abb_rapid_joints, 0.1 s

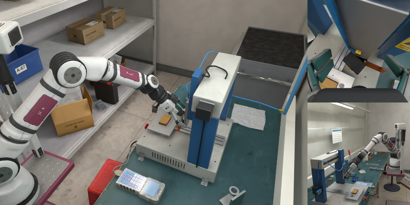R joints -60 44 -5 80 -48 29 75, 760 568 1005, 63 22 -74, 34 -94 1, 120. Torso joints 406. Camera 952 -269 1753, -30 73 -61, 93 38 0
MoveAbsJ [-60.0,44.5,-4.5,80.4,-48.4,29.2,75.4], vmax, fine, tool0;
g_MoveTo 119.6;
Set_torso [405.7];

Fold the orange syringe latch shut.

MoveAbsJ [-60.2,46.3,-5.7,80.1,-49.1,27.3,76.7], vmax, fine, tool0;
